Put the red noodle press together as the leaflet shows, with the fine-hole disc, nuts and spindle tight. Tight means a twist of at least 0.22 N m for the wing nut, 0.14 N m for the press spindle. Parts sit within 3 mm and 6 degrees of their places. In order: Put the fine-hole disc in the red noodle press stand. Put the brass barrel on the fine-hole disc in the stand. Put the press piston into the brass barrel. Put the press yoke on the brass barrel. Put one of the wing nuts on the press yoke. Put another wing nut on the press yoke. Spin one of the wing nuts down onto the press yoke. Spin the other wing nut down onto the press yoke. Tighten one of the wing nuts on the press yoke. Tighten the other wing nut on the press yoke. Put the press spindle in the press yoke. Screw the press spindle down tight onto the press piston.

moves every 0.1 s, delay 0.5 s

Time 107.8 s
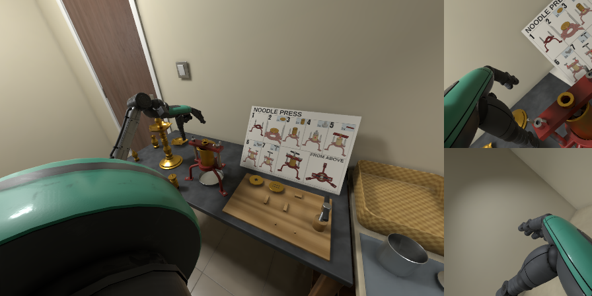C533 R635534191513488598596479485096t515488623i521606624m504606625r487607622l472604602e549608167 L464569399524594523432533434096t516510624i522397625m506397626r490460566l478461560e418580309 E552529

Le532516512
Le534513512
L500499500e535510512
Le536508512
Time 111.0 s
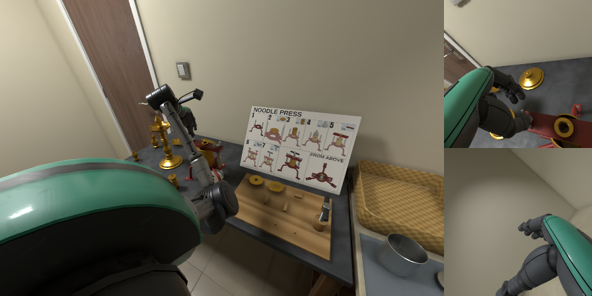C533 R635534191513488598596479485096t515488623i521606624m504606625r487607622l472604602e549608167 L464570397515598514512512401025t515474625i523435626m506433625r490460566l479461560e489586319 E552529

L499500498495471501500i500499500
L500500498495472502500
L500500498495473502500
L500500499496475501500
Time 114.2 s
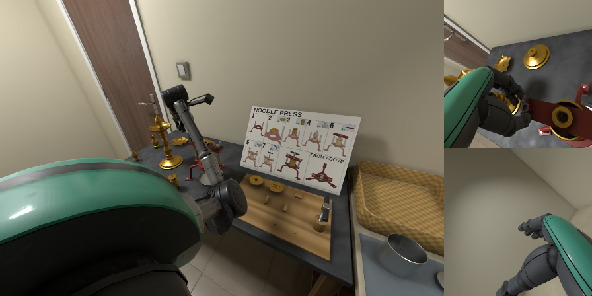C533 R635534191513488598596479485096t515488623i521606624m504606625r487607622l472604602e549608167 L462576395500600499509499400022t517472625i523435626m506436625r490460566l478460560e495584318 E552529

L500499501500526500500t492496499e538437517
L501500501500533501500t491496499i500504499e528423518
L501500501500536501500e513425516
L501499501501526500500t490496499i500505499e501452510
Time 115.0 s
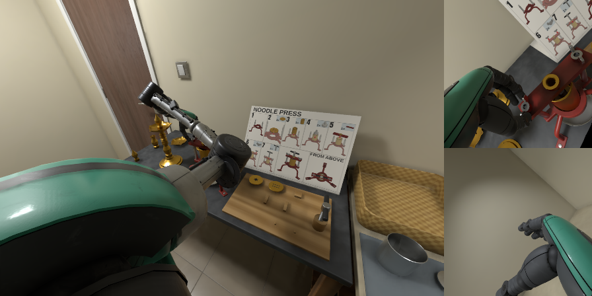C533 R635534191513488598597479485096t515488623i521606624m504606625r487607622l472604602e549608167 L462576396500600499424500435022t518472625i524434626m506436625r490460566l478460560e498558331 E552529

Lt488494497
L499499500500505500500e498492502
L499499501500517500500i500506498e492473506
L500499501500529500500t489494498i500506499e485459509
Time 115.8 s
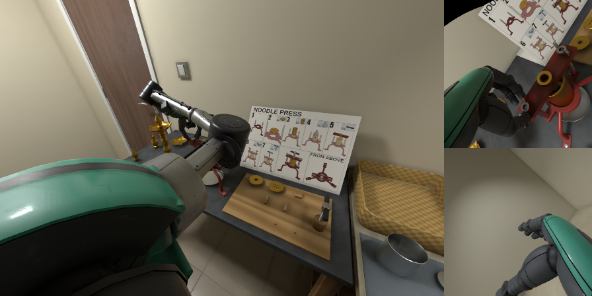C533 R635534191513488598597479485096t515488623i521606624m504606625r487607622l472604602e549608167 L463576396500600500413500451021t516471624i524435625m506436625r490460566l478460560e499546333 E552529

L500499500t496494498m500501499r500500497
Lt495495499i500505499m500499500r500500497l500500498
Lt495496499r500500497l500500498e499496500
L500500499500514500500t495495499r500499498l500500498e490488502
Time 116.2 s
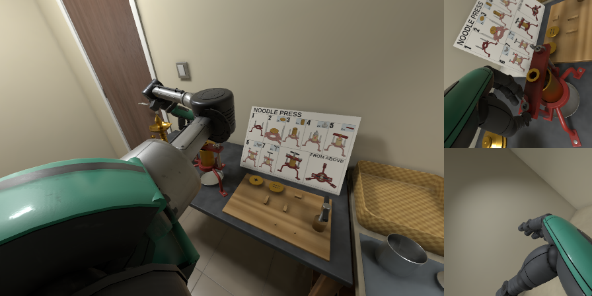C533 R635534191513488598597479485096t515488623i521606624m504606625r487607622l472604602e549608167 L463576396500600500400500492021t519471624i523433626m506437625r490460566l479460559e493531337 E552529

L501500499500532500500r500499498l500499498e478479504
L501499499500532500500e478482504
L500499499500518500500
hold
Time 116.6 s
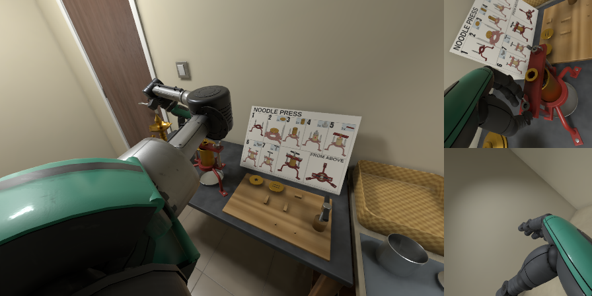C533 R635534191513488598596479485096t515488623i521606624m504606625r487607622l472604602e549608167 L463576396500600500400500495020t521471624i523433626m506439624r490460562l479460556e491530337 E552529

hold
hold
Re500500500 L500500498500514500500e490492501
L500500498500526500500e482489501
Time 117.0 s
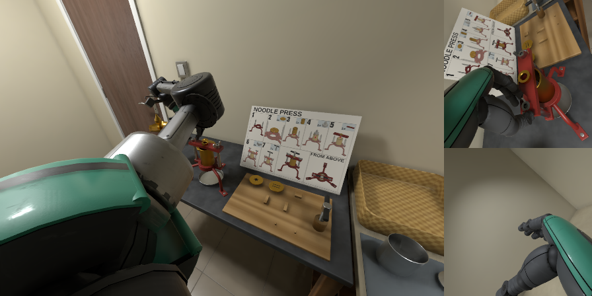C533 R635534191513488598596479485096t515488623i521606624m504606625r487607622l472604602e549608166 L464576396500600500404500526021t524471624i522433626m506438624r490459560l479459554e485524338 E552529

L499499498500523500500
hold
hold
hold
hold
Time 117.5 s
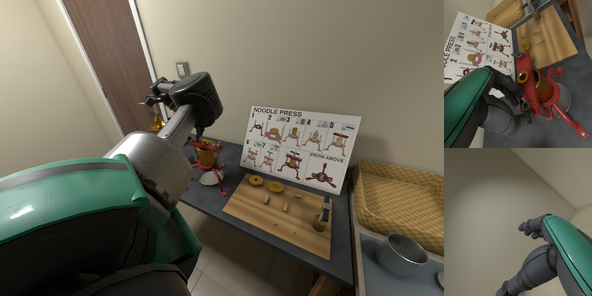C533 R635534191513488598597479485096t515488623i521606624m504606625r487607622l472604602e549608166 L464576396500600500405500532021t524471624i521433626m506438624r490459559l479459554e483522338 E552529

Lt491496499i501504499m500499500r500500501l500500501
Lt493501500i501500500m500495501r500500502l500500502
Lt492506500i502496499m500491501r500501504l500500503
Lt492508500i503495499m500491500r500501505l500502505
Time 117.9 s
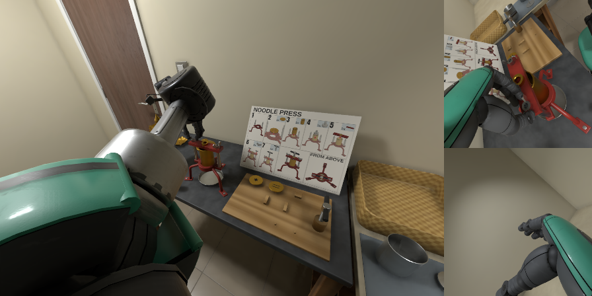C533 R635534191513488598597479485096t515488623i521606624m504606625r487607622l472604602e549608166 L464576397500600500413500550021t526471624i521433626m506438624r490459559l479459554e479521339 E552529

Lt490508500i504495500m500494500r500500504l501502503
L499499498t489506500i504495500r500500502l501501502
Lt495501500i503495501r500500501
Lt499499500i503495500
L498496497i503497500e499495498
L499492499i501501500e497490497
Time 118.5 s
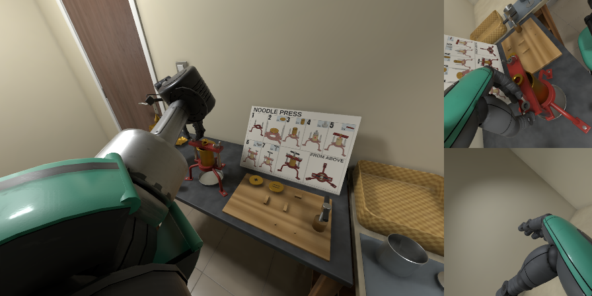C533 R635534191513488598597479485096t515488623i521606624m504606625r487607622l472604602e549608166 L464576397500600500413500550030t524476624i521431625m506430625r490460563l478460557e479521339 E552529

L500488500i499502500e496489498
L500486501e495490498
L502488499500495500500t500495500i498505500m500505500e499486496
L505493497500487500500e503478492
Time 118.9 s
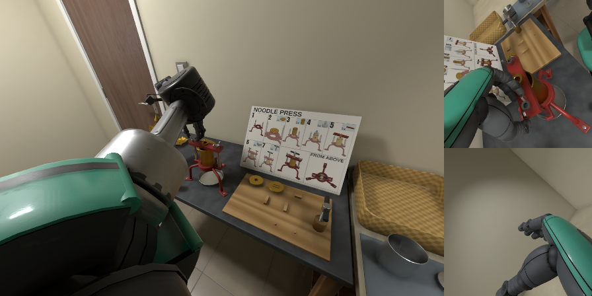C533 R635534191513488598596479485096t515488623i521606624m504606625r487607622l472604602e549608167 L464576396500600500414500550039t514480624i524425625m506428625r491460566l479461559e479521339 E552529

L508498494500478500500i500504500m500505500e509472487
L509499493500472500500t500496500i500505500m500504500e515472484
L511499492500468500500t500496500m500503500e522476482
L512498492500465500500t500499500i499500500m500501500e526478480
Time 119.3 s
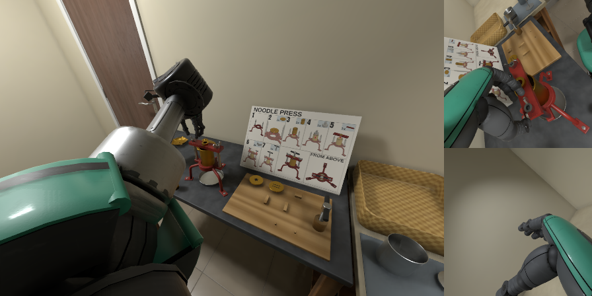C533 R635534191513488598596479485096t515488623i521606624m504606625r487607622l472604602e549608166 L464572396500600500414500551037t515479624i524427625m506428625r491460566l479461559e478517338 E552529

L513500491500463500500t501493498i500503499m500504499r499500499
L513499490500460500500t500499500i500502500m500501500r499500500
L514499489500458500500t500496499m500502499
L515499489500457500500t501492498i500504499m500503499r500499498l500500498e540490466
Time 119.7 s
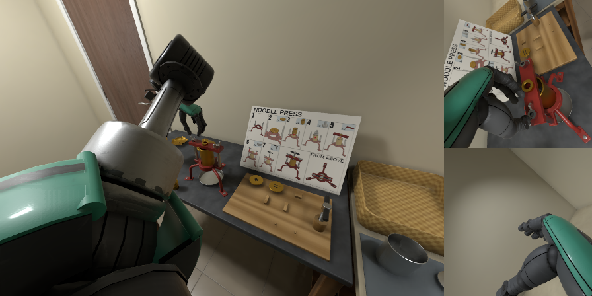C533 R635534191513488598597479485096t515488623i521606624m504606625r487607622l472604602e549608167 L466571395500600500404500526026t515474624i524432625m506434625r491460566l479461559e481507334 E552529

L515500490500457500500t500502500i501500500m500499500r500500501l500500501e538491462
L515500490500456500500t500504501i500499500m500498501r500500501l500500501e528483457
L514500489500456500500t499506502i500498501e518476452
L514498489500457500500e510473451
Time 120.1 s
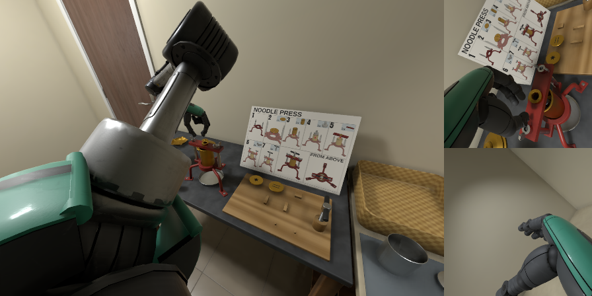C533 R635534191513488598596479485096t515488623i521606624m504606625r487607622l472604602e549608167 L471570391500600500403500475017t515468623i523436625m506437625r490460565l479461559e493500325 E552529

L514499489499459500500e508480455
L514499491499461500500e510489460
L514500492500464501500e514499466
L513499493500467501500e520509471
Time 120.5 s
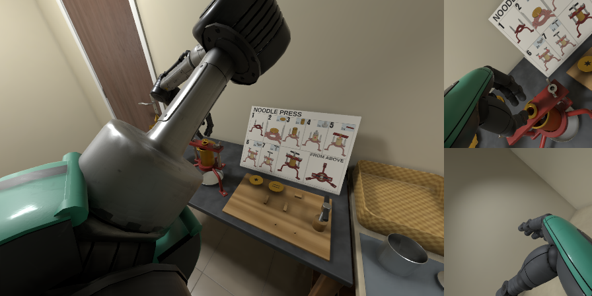C533 R635534191513488598597479485096t515488623i521606624m504606625r487607622l472604602e549608167 L477571387500600500435500424017t515468623i524437625m506437625r490460566l479461560e507495310 E552529

L512499494500470501500e521513478
L510500494499474500500e512507485
L507500496500481500500e502499491
L503500498500490500500e497497497
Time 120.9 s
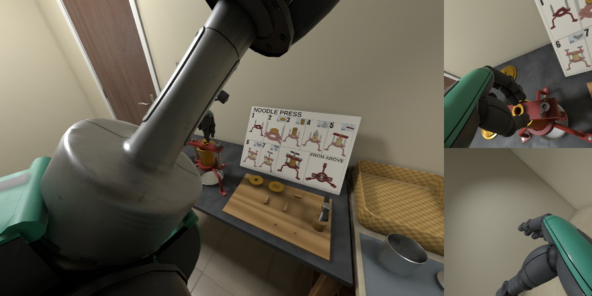C533 R635534191513488598596479485096t515488623i521606624m504606625r487607622l472604602e550608167 L483570383501600499487499401020t515471624i524436625m506436625r490460566l479461560e511487292 E552529

hold
L500500501
hold
L500501500
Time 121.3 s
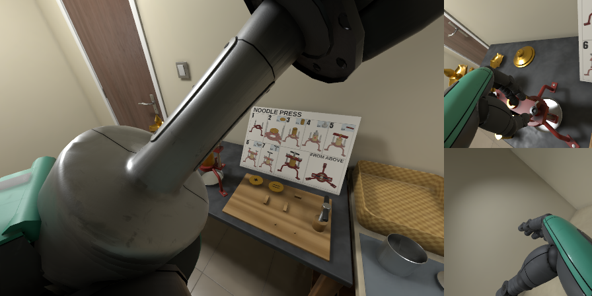C533 R635534191513488598596479485096t515488623i521606624m504606625r487607622l472604602e549608167 L487571380500600500529500404020t515471625i524436625m506436625r490460566l479461560e517490282 E552529

L500506499e497498503
L500513499e493495506
L500515499e492494508
L500513500500503500500e487489509
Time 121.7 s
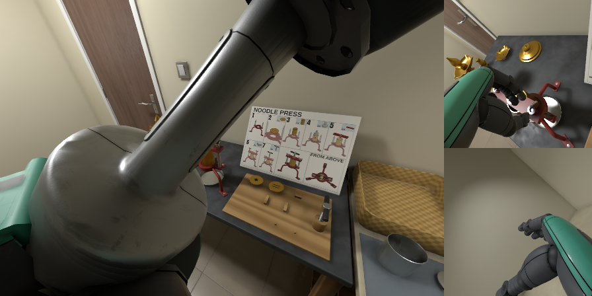C533 R635534191513488598596479485096t515488623i521606624m504606625r487607622l472604602e549608167 L488570379500600500538500407020t515471625i524436625m506436625r490460566l479461560e517489281 E552529

L498508501500517500500e451465518
L498504501500531500500e416452526
L500500501500531499500
L500499501500523499500
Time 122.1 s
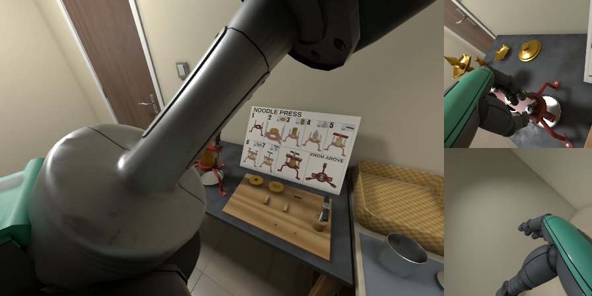C533 R635534191513488598596479485096t515488623i521606624m504606625r487607622l472604602e549608167 L488573379500600500537500407020t515471625i524436625m506436625r490460566l479461560e515488283 E552529

L501500500500516500500
L501500500500514500500e466494508
L500500500500514500500e478498506
L499500500500516500500e488500505
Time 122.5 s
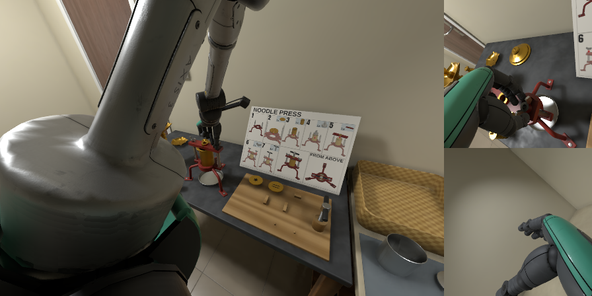C533 R635535191513488598597479485096t515488623i521606624m504606625r487607622l472604602e549608167 L488577380499600500517500402020t515471625i524436625m506436625r490460566l479461560e498477290 E552529

L500500501500524500500e489501508
L501499502500533500500e484502513
L501500502500540500500e485505517
L501500502501542500500t496498499i501502499e498509520
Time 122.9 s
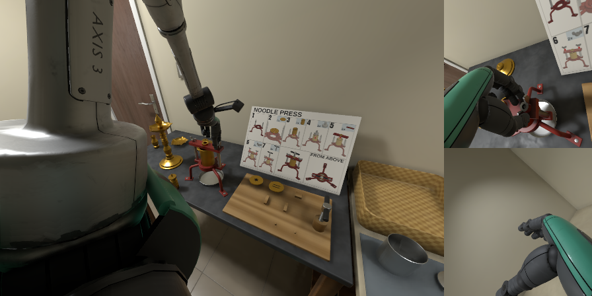C533 R635534191513488598597479485096t515488623i521606624m504606625r487607622l472604602e549608167 L488577380500600500490500400020t515471625i524436625m506436625r490460566l479461560e479471295 E552529

L502500500501532499500t492496499i501503499e506509516
L502500499500517500500t490496499
Lt488495498i502504499
Lt490496499i502501500
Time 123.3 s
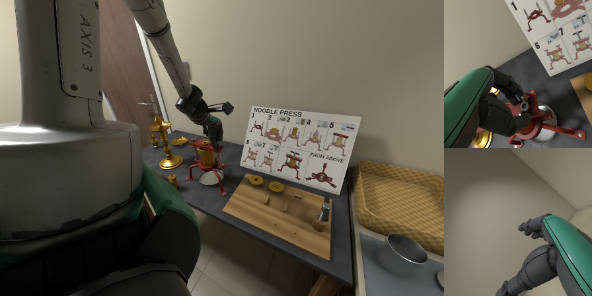C533 R635534191513488598596479485096t515488623i521606624m504606625r487607622l472604602e549608167 L488577380500600499460499408022t519472625i523434626m506436625r490460566l479461560e474471298 E552529

Lt493492498i501502499m500502499r500500499l500500499
L502499499500506499500t494488498i501505499m500504499r500500497l501500497
L502499500500521500500t494485496i501506498m500505498e509509513
L503499500500530500500r500500497l501499497e519515519
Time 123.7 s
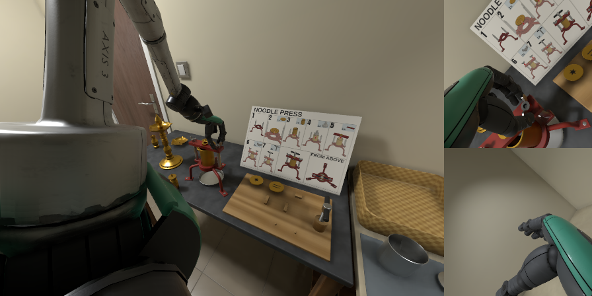C533 R635534191513488598596479485096t515488623i521606624m504606625r487607622l472604602e549608166 L488577381500600500426500433024t523474625i522434625m506436625r490460566l479461560e475474303 E552529

L503499499500523500500t493488497r500500497l501500497
L503499499t492490498i501506499m500499501l501500498
L502499498500503500500r500500497l500500498
Lt491491498l500500498
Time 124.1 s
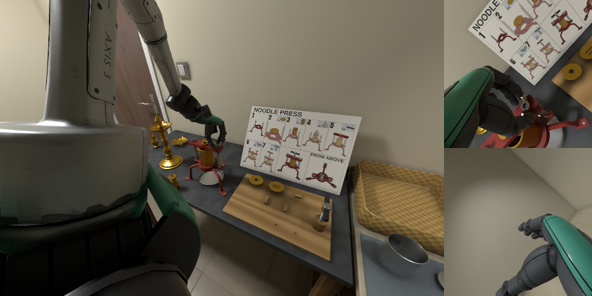C533 R635534191513488598596479485096t515488623i521606624m504606625r487607622l472604602e550608167 L488577381500600500425500434022t523473625i522433625m506438624r490460565l479461559e474474304 E552529

L502499498500502500500t491493498i502504499m500498500r500499497l500500498
L503499499500511500500t491495498r500499499l500499499e509507507
L503499499500524500500t491495499i502503500m500498501r500498500l500499500e517516515
L503499499500524501500i502504500r500499501l500499501e517517515
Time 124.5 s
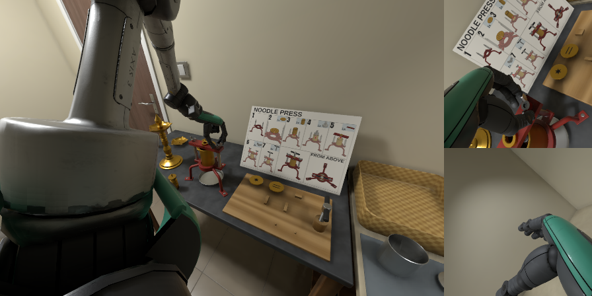C533 R635534191513488598596479485096t515488623i521606624m504606625r487607622l472604602e549608166 L488577381500600500410500457019t525471625i522434625m506441623r490460561l479461555e478478309 E552529

L502500498499514501500t491490498i502505499m500501500
Lt489491498r500499499
Lt489492499i502503499m500500499l500500499
Lt489494499m500499500r499500500l501500500
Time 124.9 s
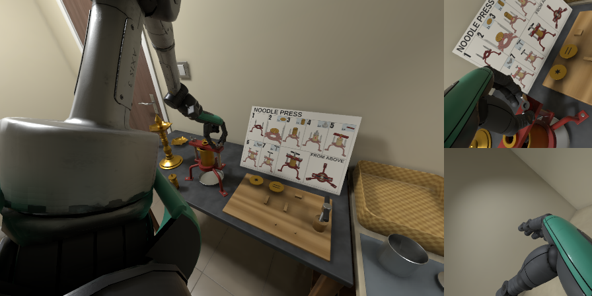C533 R635534191513488598596479485096t515488623i521606624m504606625r487607622l472604602e550608167 L489577381501600500408501461021t525472625i522433625m506439624r490460558l479460553e480479310 E552529

L502499497500506500500r500501501e502503503
L503499497500518500500t489495499r500501502l501500502e507511510
L503500498500526500500l500501502
L502500497499520500500i502503499r500500502
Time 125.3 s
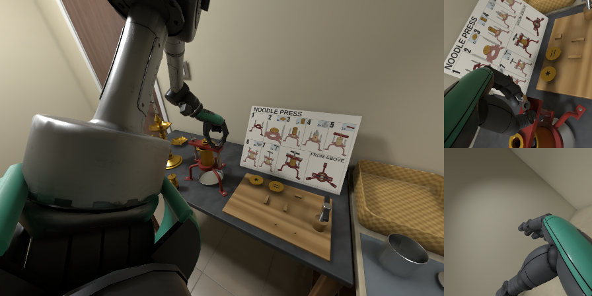C533 R635534191513488598596479485096t515488623i521606624m504606625r487607622l472604602e549608166 L489576381500600500402500480021t527472625i522434626m506439625r490458559l478459554e484483313 E552529

hold
Lt488493498i502503499
Lt488492498i502504499r500500499
Lt489490498i502505499m500501500l500499499
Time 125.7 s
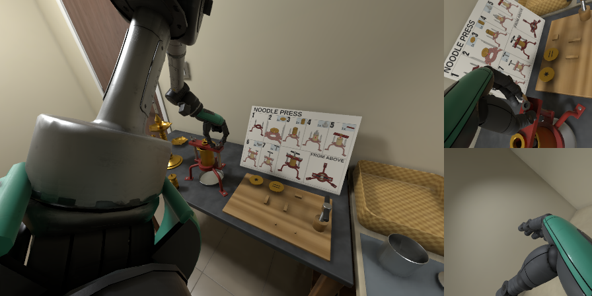C533 R635534191513488598596479485096t515488623i521606624m504606625r487607622l472604602e550608166 L489576381500600501401500488022t527473625i521434626m506438624r490459560l479459554e485485315 E552529

L502499497500511500500t489488498i502506499m500502500r500500497l501499498
L502499497500524500500t489487497m500503499l501499498
L502500497500525501500t489489498m500501500r500499497l500499498
Lt488491498i502505499m500499500l500499498
Lt487494498i502504499
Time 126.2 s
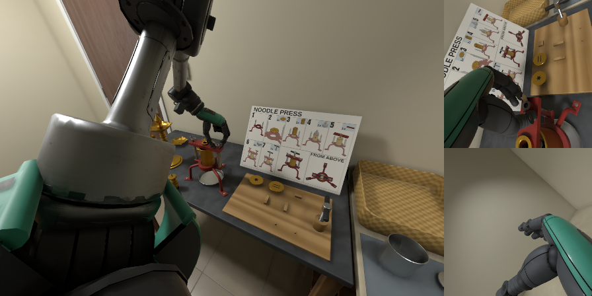C533 R635534191513488598596479485096t515488623i521606624m504606625r487607622l472604602e550608166 L489576381500600500400500504022t527472624i521434625m506438624r490459561l479460556e485487317 E552529

L500499497499503500500t487495499i502504499m500498500r500500501l500500501
Lt487495499r500500502l500501502
Lt487492499m500501500r500501503
Lt491492499i502504499m500501500
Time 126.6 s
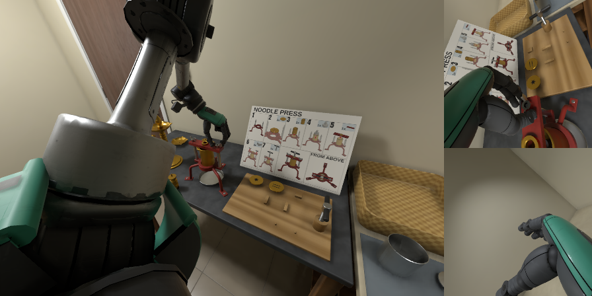C533 R635534191513488598596479485096t515488623i521606624m504606625r487607622l472604602e550608166 L490576381501600500403500525020t528471624i521434626m506440624r490459558l479459553e484490320 E552529

Lt491497499i502502499m500497500r500500502l500500502
Lt490503500i503497500m500491501r500502503
Lt490507500i502495500m500489501r500502504l501502504
Lt488507500i502494500
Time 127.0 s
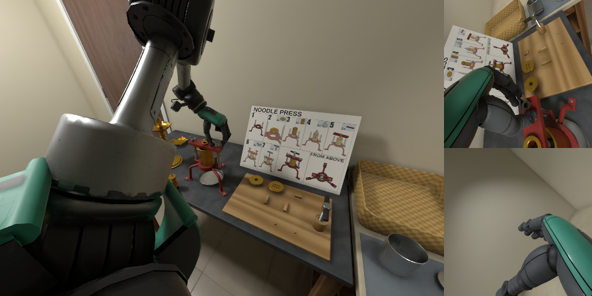C533 R635534191513488598596479485096t515488623i521606624m504606625r487607622l472604602e549608166 L490576381500600500404500529022t529473624i521433626m506438624r490458558l478459553e484490321 E552529

Lt487505500i502493500r500500502l501501503
Lt492501499i503493500
Lt497499500r500499501
L500498498i502500500r500499501l500500501
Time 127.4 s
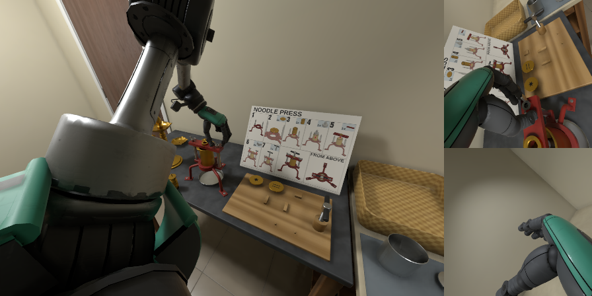C533 R635534191513488598596479485096t515488623i521606624m504606625r487607622l472604602e549608166 L490576381500600500404500529026t529474624i521433625m506433625r490460562l478460556e484490321 E552529

L500494500i500502500
L500489501t501499500
L500486501
L500484500
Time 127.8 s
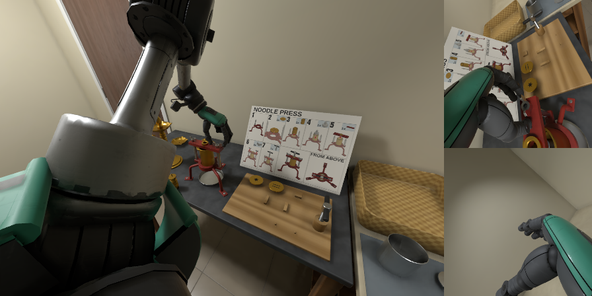C533 R635534191513488598596479485096t515488623i521606624m504606625r487607622l472604602e549608167 L490576381500600500405500530039t514480624i524425625m506428625r490460565l479461559e484490321 E552529

L500481500
L500481500
L500488500
hold
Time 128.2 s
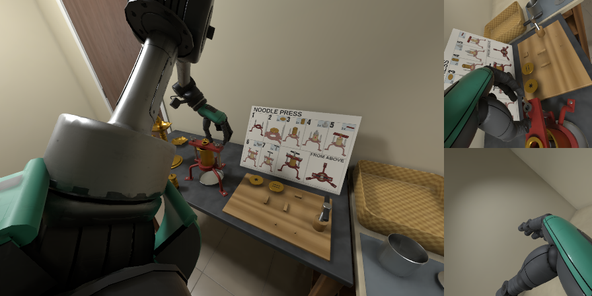C533 R635534191513488598596479485096t515488623i521606624m504606625r487607622l472604602e549608166 L490573381500600500405500530037t514479624i524427625m506428625r491460566l479461560e484489320 E552529

hold
L499499500505497499500e496491493
L498498500510494497500
L498497499515492496500
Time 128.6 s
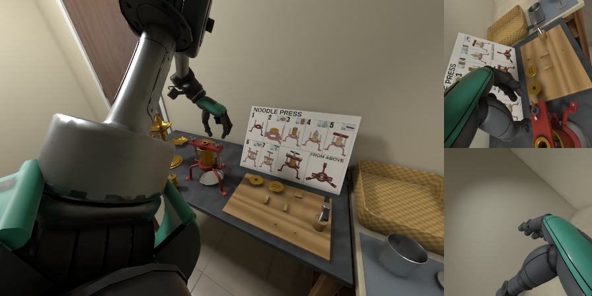C533 R635534191513488598596479485096t515488623i521606624m504606625r487607622l472604602e549608167 L490566381500600500405500530037t515479624i524427625m506428625r490460566l479461560e484487318 E552529

L498498499516492496500
L498497499517492496500
L498497500517491496500
L498497500518491496500
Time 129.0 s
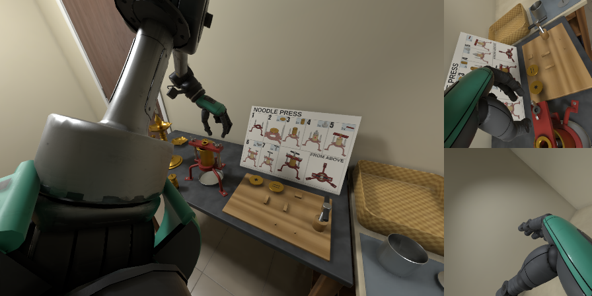C533 R635534191513488598596479485096t515488623i521606624m504606625r487607622l472604602e549608166 L490566381501600504404500528037t515479624i524427625m506428625r490460566l479461560e484486317 E552529

L498498500518491496500
L498498500517491496500e494489481
L498499500516491496500
L499499500514493497500
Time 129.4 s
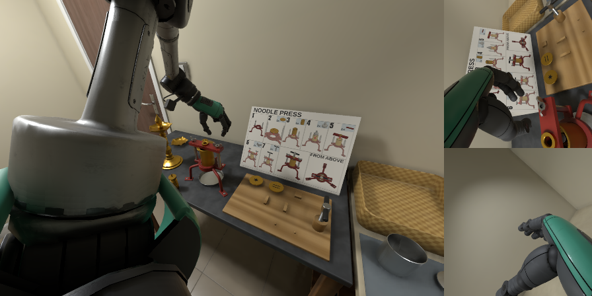C533 R635535191513488598597479485096t515488623i521606624m504606625r487607622l472604602e549608167 L489565382505596526401501517037t515479624i524427625m506428625r490460566l479461560e483479309 E552529

L498500499511494497500e505498492
L496502499508494498500e550517501
L498501501509494498500e592544507
L503498502513494498500e601567508
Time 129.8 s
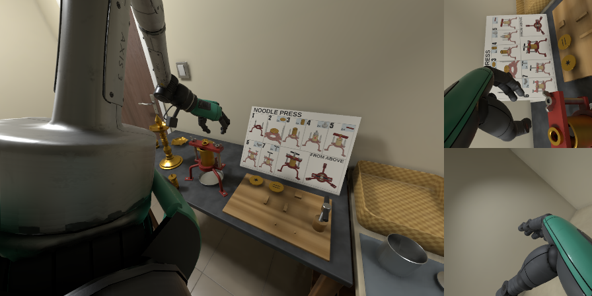C533 R635534191513488598596479485096t515488623i521606624m504606625r487607622l472604602e549608167 L489564383506587549400504505037t515479624i524427625m506428625r490460566l479461560e480474300 E552529

L505497502516494497500e576566504
L502498501515495497500e547550501
L499498500512496497500e527533499
L498499500507497498500
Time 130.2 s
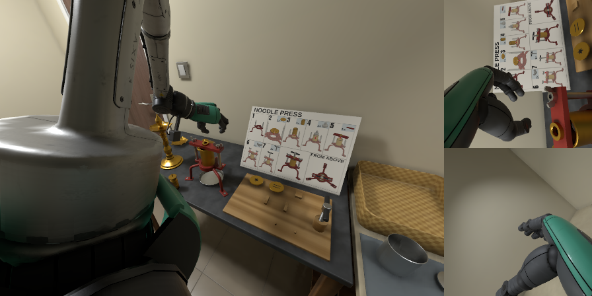C533 R635534191513488598596478485096t515488623i521606624m504606625r487607622l472604602e550608167 L487564383504579562400508496037t515479624i524427625m506428625r490460566l479461560e486474297 E552529

hold
hold
hold
hold
